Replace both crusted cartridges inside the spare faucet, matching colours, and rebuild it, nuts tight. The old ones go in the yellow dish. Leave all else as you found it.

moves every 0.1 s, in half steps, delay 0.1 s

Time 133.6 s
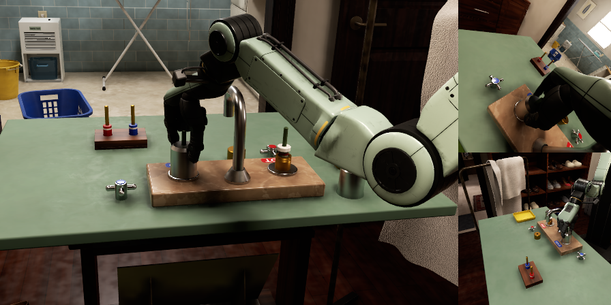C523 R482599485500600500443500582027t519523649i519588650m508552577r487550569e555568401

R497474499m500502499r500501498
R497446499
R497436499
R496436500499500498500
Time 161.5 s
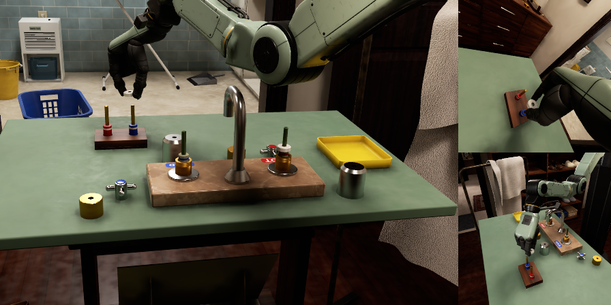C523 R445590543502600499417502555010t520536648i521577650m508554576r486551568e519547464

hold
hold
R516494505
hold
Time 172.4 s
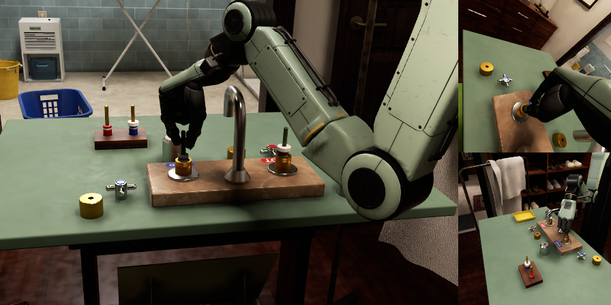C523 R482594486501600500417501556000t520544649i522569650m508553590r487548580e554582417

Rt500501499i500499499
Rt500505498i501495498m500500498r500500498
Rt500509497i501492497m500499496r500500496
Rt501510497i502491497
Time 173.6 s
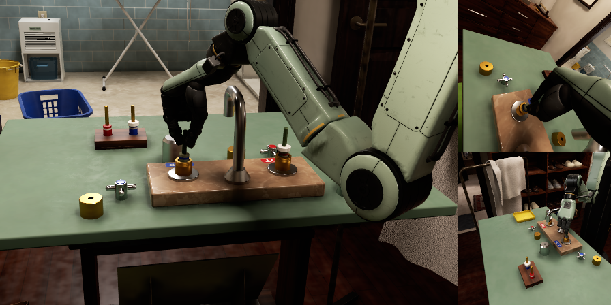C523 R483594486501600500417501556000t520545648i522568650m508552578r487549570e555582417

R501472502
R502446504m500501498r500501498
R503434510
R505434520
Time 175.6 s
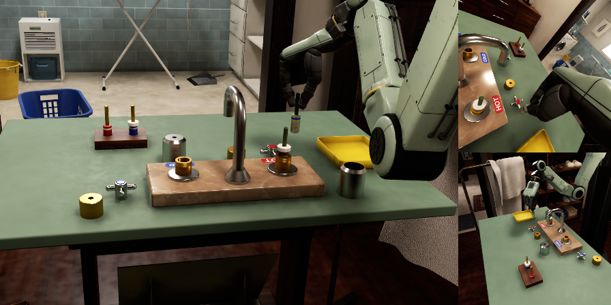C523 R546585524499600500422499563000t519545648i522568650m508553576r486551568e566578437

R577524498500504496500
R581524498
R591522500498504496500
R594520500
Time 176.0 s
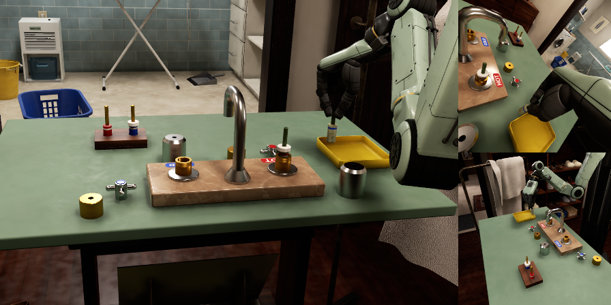C523 R566589523501600500424500565000t519545648i522568650m508553576r486551568e572578434

R559514502
R517508503
hold
hold
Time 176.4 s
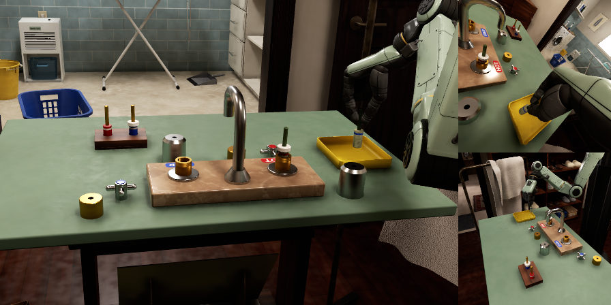C523 R575591523500600500424500565000t519545648i522568650m508553576r486551568e574578434

hold
hold
hold
R496506506
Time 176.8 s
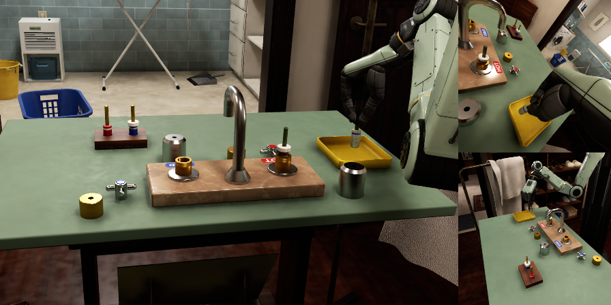C523 R574591523501600500424501565000t519545648i522568650m508553576r486551568e574578434

hold
hold
hold
hold
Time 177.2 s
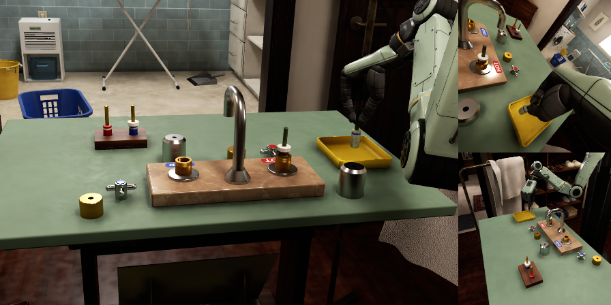C523 R574591523501600500424501565000t519545648i522568650m508553576r486551568e574578435

hold
hold
hold
hold
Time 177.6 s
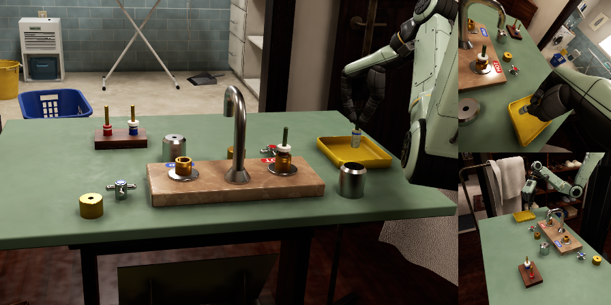C523 R574591523501600500424501565000t519545648i522568650m508553576r486551568e574578435

hold
R499518507487500511500
R503534514475502521500
R511540522470502526500
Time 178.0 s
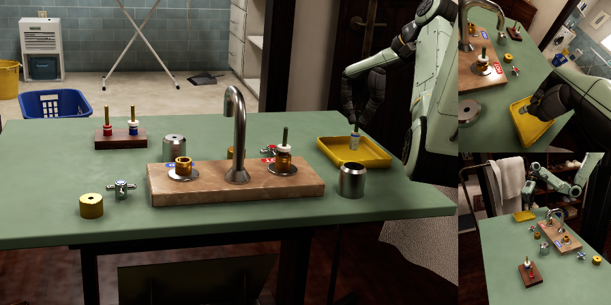C523 R574594524493599491424501565000t519545648i522568650m508553576r486551568e576577438

R514538524472500525500
R514536524473500522500
R513536522475500521500
R518534527484500512500
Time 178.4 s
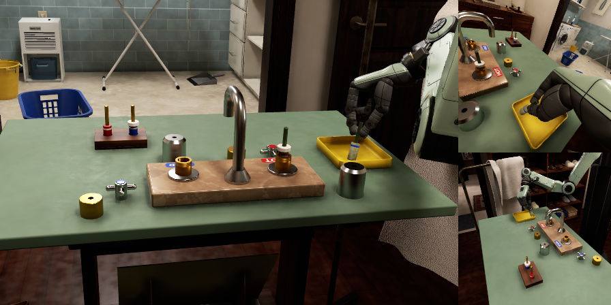C523 R578602528475592470424500565000t519545648i522568650m508553576r486551568e583571449

R525530532495502503500
R522530531
R517532525
R512532519
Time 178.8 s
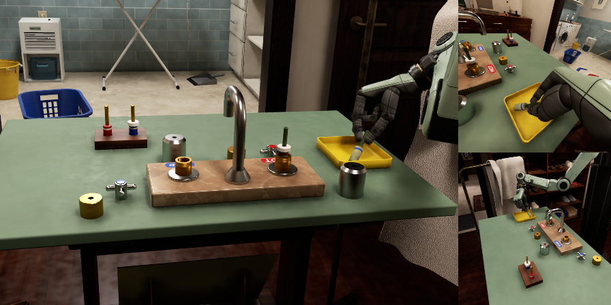C523 R583608534472590467425501566000t519545648i522568650m508553576r486551568e587566456

R508530516
R505524511
R502516508t501507498i501493498r500501499
R497512504t500503499i500497499r500501500
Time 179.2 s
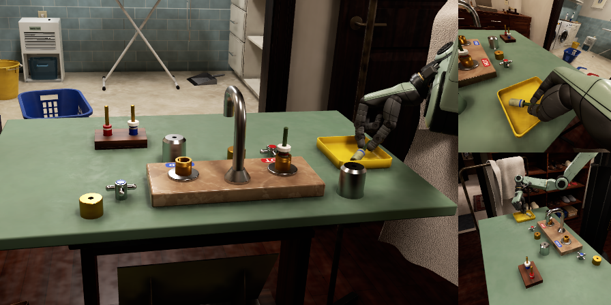C523 R586612537473591468425501566000t519545648i522568650m508553576r486551568e588564458

Rt500499500i500501500r500499500
R496506500r500499501
Rt500499500i500501500
Rt500499500i500501500
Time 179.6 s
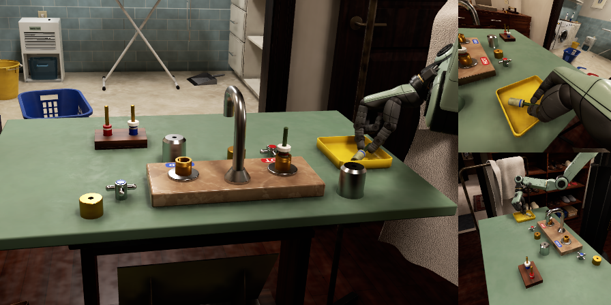C523 R586613537473591468425501566000t519544648i522569650m508553576r486550568e588565458

Rt500497500i499503500
Rt500493500i499507500m500500502r500499503
Rt500492500i499507500m500497505r500499506
Rm500499508r500498507
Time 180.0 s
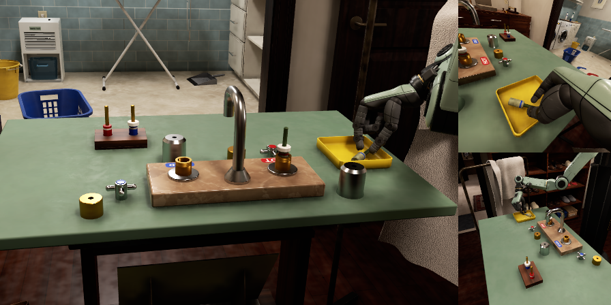C523 R586613537473591468425501566007t519538648i521575650m508553578r487550571e588565458

Rm500500505r500499507
R494490501t501500500m500500503r500499505
R489464501i500499500m500500503r500500504
R470452502
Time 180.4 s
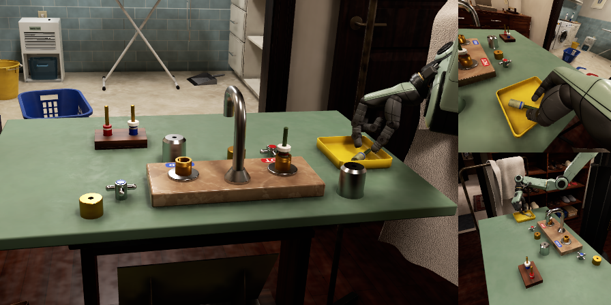C523 R585609537473591468425500566010t519535648i521577650m508551584r487548579e588565458

R435464503503498496500m500500503
R407482506505498493500m500500503
R394490508505500493500
R393492508506500495500m500501502
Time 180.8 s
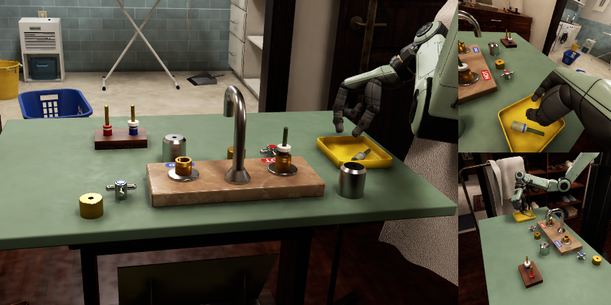C523 R567602538477593472424501566009t520536648i521577650m508551588r487548580e579568455

R394494506506500495500m500501502
R394494506506500495500
R392496507506500495500
R392496507506500495500
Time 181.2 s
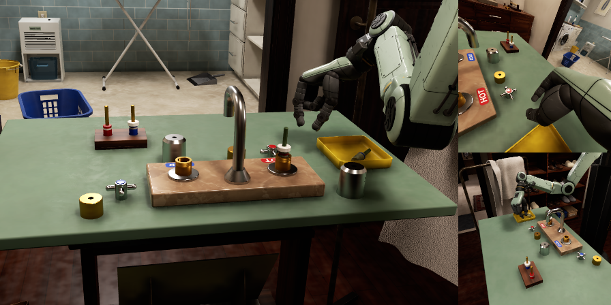C523 R544600539481595477424501565010t520536648i521577650m508552589r487548580e569570453

R393494508508500494500
R394492508509500496500
R394494508507500496500
R395494509506502495500
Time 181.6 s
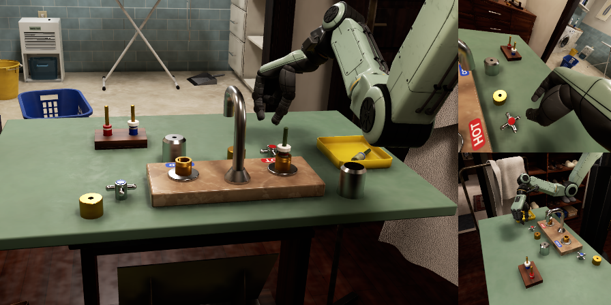C523 R521598541486597482424501565010t520536648i521577650m508552589r487548580e559570453

R393494508506502495500
R393496508506500495500
R395494509508500494500
R395494509508500494500
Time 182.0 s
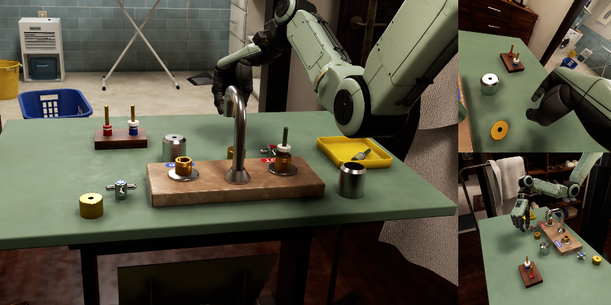C523 R498596542491599487424502565010t520536648i521577650m508552589r487548580e548566455

R394494510507500496500
R394496510507502496500
R394496510509502496500
R394494512508500494500
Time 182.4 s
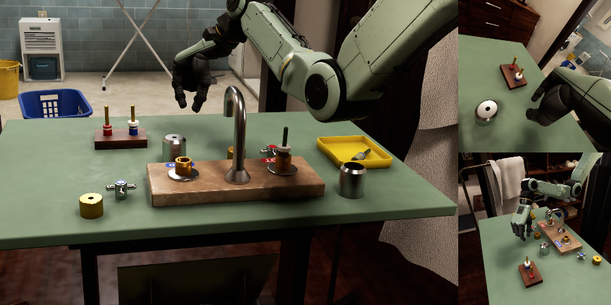C523 R475594543495600493424501565010t520536648i521577650m508552589r487548580e535561458

R395494514506500495500
R395494514507502496500
R396496516507502496500
R418496514505502497500
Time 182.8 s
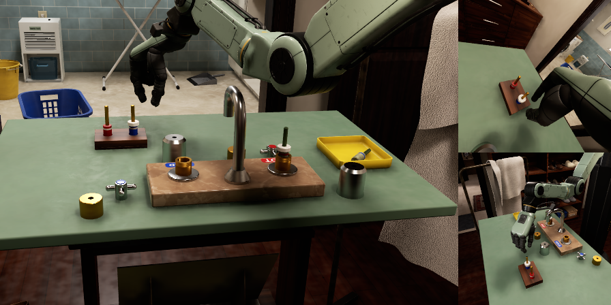C523 R451592545501600498424502565010t520536648i521577650m508552589r487548580e521550462

R461498512504502500500
hold
hold
hold
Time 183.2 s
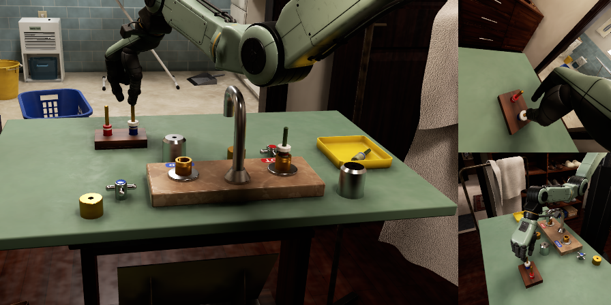C523 R443593546502600500425501566010t520536648i521577650m508552589r487548580e521550462

R524492504
hold
hold
hold
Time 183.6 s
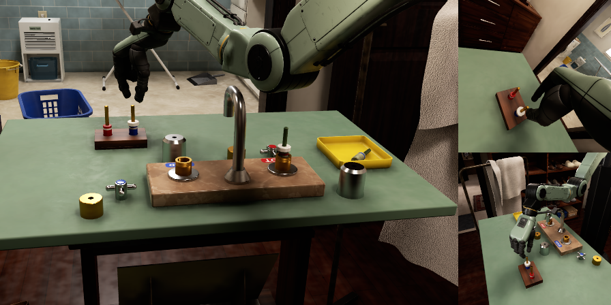C523 R448590546500600500425500566010t520536648i521577650m508552589r487548580e522551462

R484508499
hold
hold
hold
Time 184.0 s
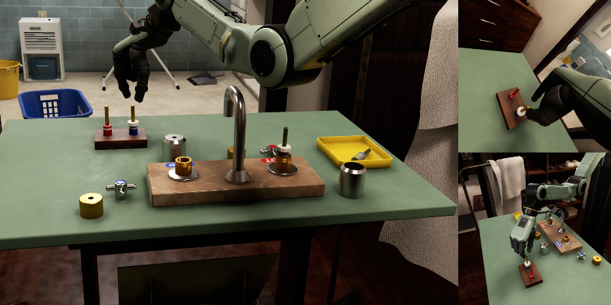C523 R447591546500600500425500566010t520536648i521577650m508552589r487548580e521550462

hold
hold
R508524503
R514542502t500501500
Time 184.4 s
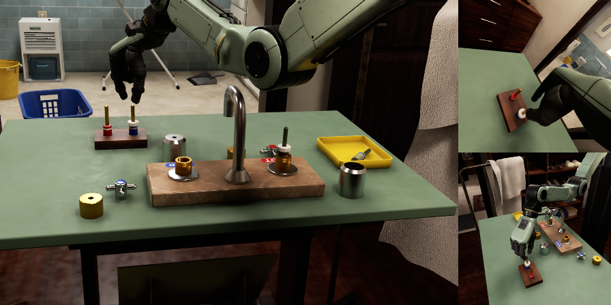C523 R446593546501600500425501566010t520536648i521577650m508552589r487548580e522551462

R512548501t499500500
R510542502t500504499i500496499m500500499r500500499
R505530502t500500501i500499500m499500500r500500501
R498518501t500503500i500497500r500500501
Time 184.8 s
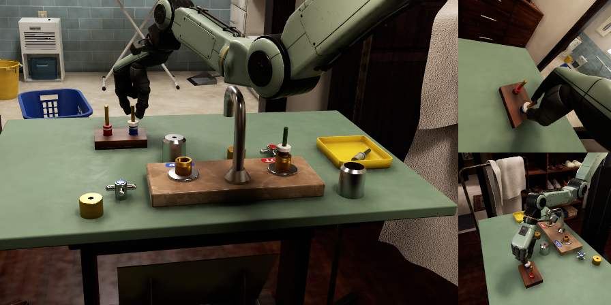C523 R448602546500600500425500566006t520538648i521574649m508552589r487548579e524553461

Rt500503501i500498501m500500501r500500501
Rt500505500i500497501
Rt500504500i501496500r500500499
Rt500505500i501494500
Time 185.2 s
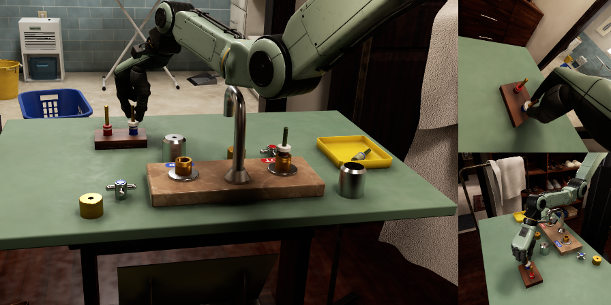C523 R448603546501600500425500566001t520542649i521572651m508552590r487548580e524553461

Rt500505500i501494500
Rt500505500i501495500
Rt500502499i500497499
R497504499t501506497i501493497m500500498r500500498
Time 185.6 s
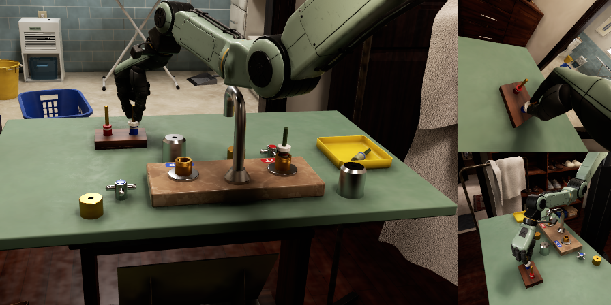C523 R448602546500600500425500566000t520544649i522568651m508552590r487548580e524553461

R497500499t501510496i501490496m500499496r500500496
R499474498
R502448495t501510497m500500496r500500496
R513442476m500500496r500500497
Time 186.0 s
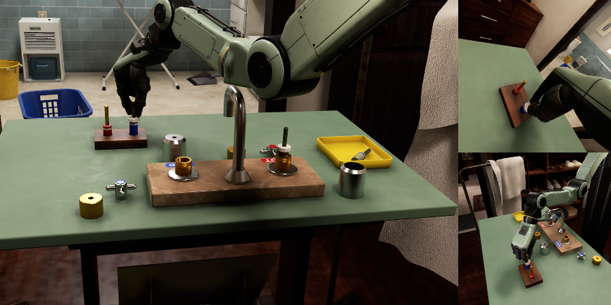C523 R448596546500600500425500566000t519545648i522567650m508552586r487548575e524553461

R524450454m500500496r500500497
R535466436m500500496r500501497
R541476424
R546486417m500500496r500501497
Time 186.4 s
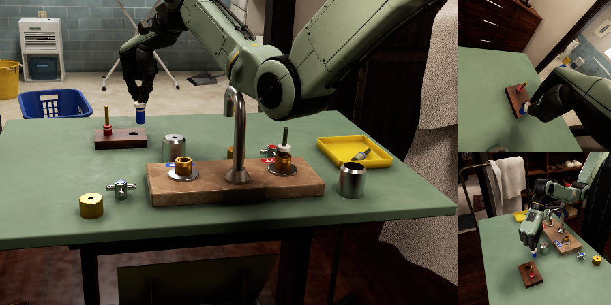C523 R455587533500600501425499566000t519545648i522567650m508552581r487549571e530563452

R549490413
R549492413m500501497r500501497
R546490413
R546490413
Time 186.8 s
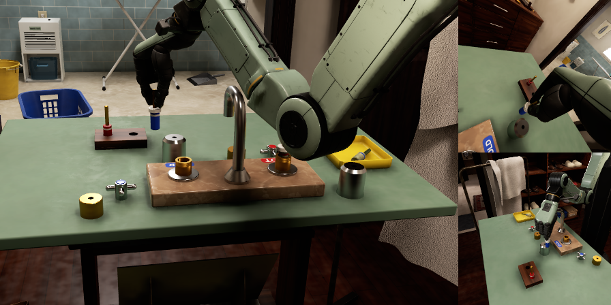C523 R467584513500600501425499566000t519545648i522567650m508553577r486550568e538572438

R549492413t502510497m500501498r500501499
R549492413
R547494414
R541504424
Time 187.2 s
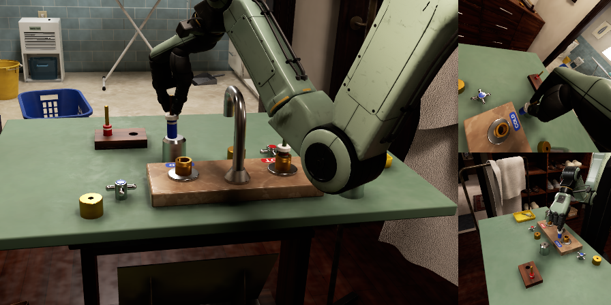C523 R478581494500600501425499566000t519545648i522567650m508554576r486551567e547579426

R534514438
R518514464
R501510488
hold
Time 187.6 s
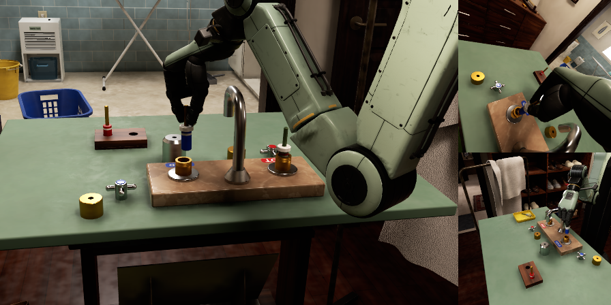C523 R484582486500600501425500566000t519545648i522567650m508554575r486551567e552581419

hold
R489506501499498498500
hold
hold
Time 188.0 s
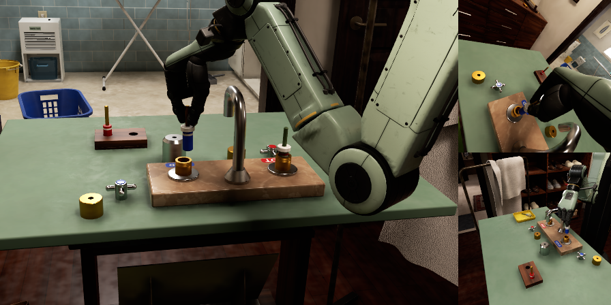C523 R484582486500600500424500565000t519545648i522567650m508554575r486551567e551581420

hold
hold
hold
hold
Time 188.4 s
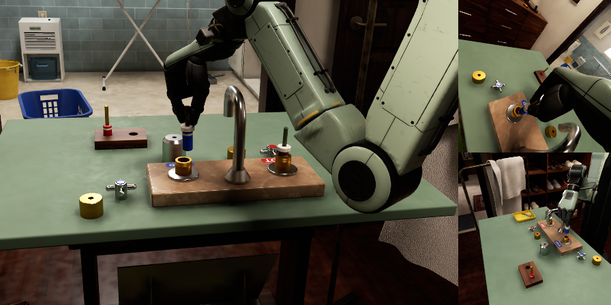C523 R484582486500600500424500565000t519545648i522567650m508554575r486551567e550581420

hold
hold
hold
hold
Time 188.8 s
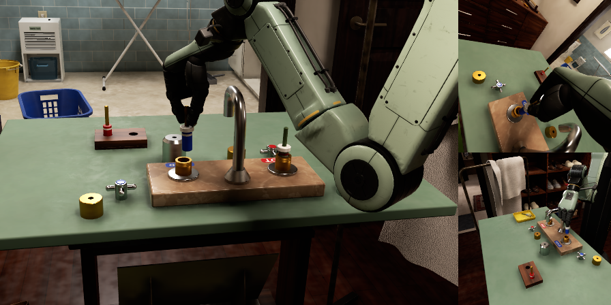C523 R483582485501600500424500565000t519545648i522567650m508554575r486551567e549580420

hold
hold
hold
hold
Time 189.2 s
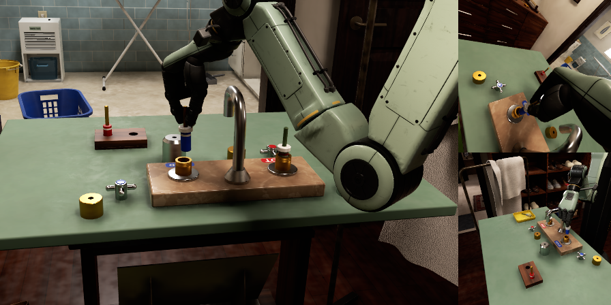C523 R483582485501600500424500565000t519545648i522567650m508554575r486551567e549580420

hold
hold
hold
hold
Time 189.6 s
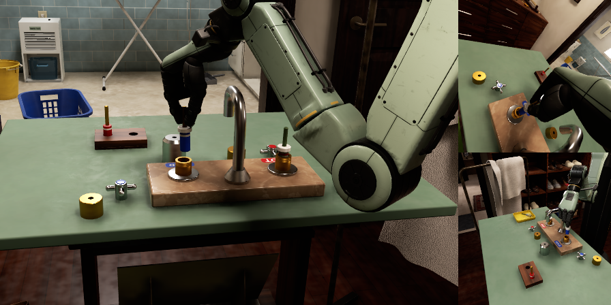C523 R482583485501600500424501565000t519545648i522567650m508554575r486551567e549580420

hold
hold
hold
hold
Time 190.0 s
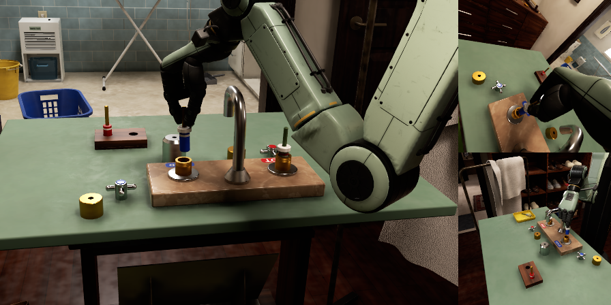C523 R482583485501600500424501565000t519545648i522567650m508554575r486551567e549581420

hold
hold
hold
hold
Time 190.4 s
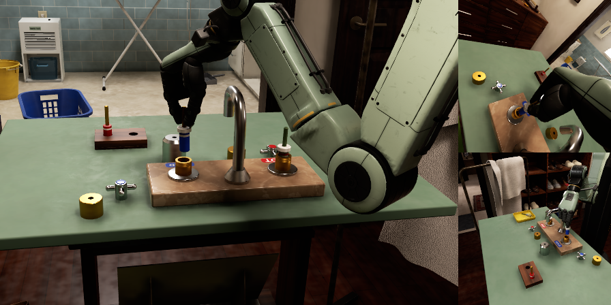C523 R482583485501600500424501565000t519545648i522567650m508554575r486551567e550581420

hold
hold
hold
hold
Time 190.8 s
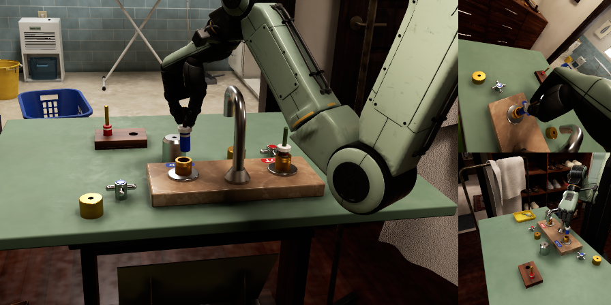C523 R483583486501600500424501565000t519545648i522567650m508554575r486551567e551581420

hold
Rt503510497
hold
hold
hold
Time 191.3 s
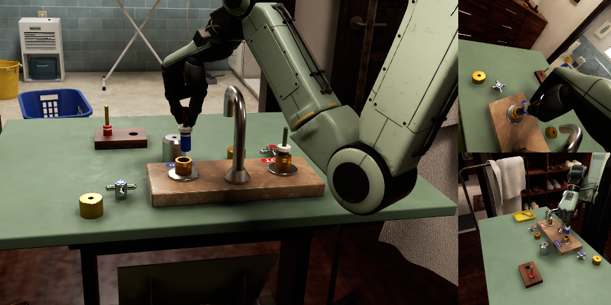C523 R483583486501600500424501565000t520545648i522567650m508554575r486551567e551581420

hold
R490520503
R487534504
R488530504
